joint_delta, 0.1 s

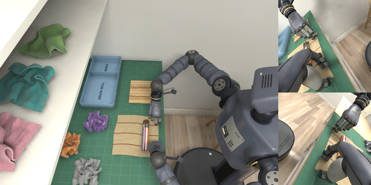R joints 36 77 -48 119 103 -59 -51, 390 -261 795, 0 0 -100, 17 99 0, 29, tips 15 25 124, 24 69 125, 7 69 125, -10 40 66, -22 39 60. L joints 62 24 -73 102 84 -67 -31, 428 -43 795, 0 0 -100, 17 99 0, 30, tips 15 -24 124, 23 -69 125, 6 -69 125, -10 -41 66, -21 -39 60. Torso joints 587. Base. Camera 581 355 1840, -8 -62 -78, -99 12 0

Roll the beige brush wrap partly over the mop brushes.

R500498499499498500501501t501501500i500500500m500500500r500500500l500500500 L499498499498499500500499t500499500i501500500m500500500r500500500l500500500
